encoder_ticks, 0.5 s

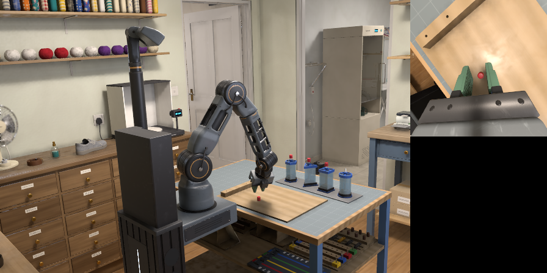R joints 19 26 133 69 37 36, 417 -8 69, 26 51 -82, 89 -46 0, 29. Torso joints 555. Base. Camera -852 -1131 695, 64 74 -22, 75 -66 -6
2260,2345,3560,2838,2472,2455,29,555,0,0,2048

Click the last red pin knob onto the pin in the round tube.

2260,2367,3558,2860,2465,2422,29,555,0,0,2048
